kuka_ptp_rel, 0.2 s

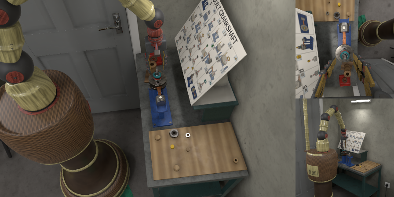R joints 0 19 33 92 0 37 -74, 588 -2 277, 0 0 -100, -96 28 0, 62. Torso joints 375. Base. Camera 302 -709 1096, 17 55 -82, 92 -39 -7

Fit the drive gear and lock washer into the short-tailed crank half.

PTP_REL {A1 1.00, A2 -2.08, A3 -1.35, A4 0.46, A5 0.01, A6 3.01, A7 -1.02}
